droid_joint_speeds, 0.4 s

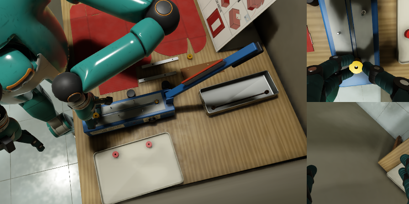R joints 121 41 -83 110 102 -107 -18, 391 -90 285, 20 -43 -88, -27 84 -48, 126, tips 0 -75 146, 12 74 147, -12 74 147. L joints 77 54 -68 130 -101 91 59, 329 119 94, 1 0 -100, 85 -52 1, 10, tips 0 14 145, 12 -13 146, -12 -13 146. Torso joints 473. Base. Camera 643 172 829, -30 17 -94, 58 81 -5

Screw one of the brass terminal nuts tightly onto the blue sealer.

[0.00, 0.00, 0.00, 0.00, 0.00, 0.00, 0.00, 0.00, 0.000, 0.000, 0.000, 0.000, 0.000, 0.000, 0.000, 0.000, 0.000, 0.11, 0.01, -0.12, 0.02, 0.03, -0.08, -1.98, 1.00, 0.000, 0.000, 0.000, 0.000, 0.000, 0.000, 0.000, 0.000, 0.000, 0.000, 0.000, 0.000, 0.000]
